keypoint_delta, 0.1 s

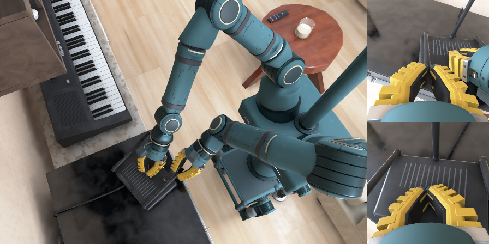R -112 924 236, -36 71 -61, -86 0 51, 0. L -9 880 218, -66 57 -49, -60 0 80, 3. Camera 968, 0 92 40, 100 0 0

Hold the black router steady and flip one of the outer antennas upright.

R499505498504500498496500503 L495489496503502497498502504
